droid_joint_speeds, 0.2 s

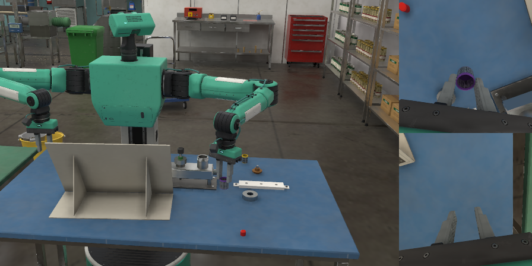R joints 104 65 -104 132 -87 84 -113, 422 -271 971, 0 1 -100, 0 -100 -1, 33. L joints 97 68 -99 97 92 -86 -7, 577 458 958, 1 0 -100, -58 -81 0, 33. Torso joints 612. Base. Camera 1963 463 1634, -94 -7 -34, -8 100 2

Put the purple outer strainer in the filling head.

[0.00, 0.00, 0.00, 0.00, 0.00, 0.00, 0.00, 0.70, 0.13, 0.30, 0.14, 0.72, 0.02, -0.23, 0.43, 0.84, 0.000, 0.000, 0.000, 0.00]
